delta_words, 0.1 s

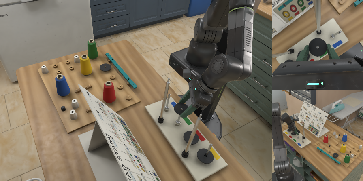R 204 646 544, -41 91 2, 5 0 100, 56. Base. Camera 764, 3 72 70, 100 -4 0

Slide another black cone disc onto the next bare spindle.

R down 24 tipaway 0 close 7 B500500500
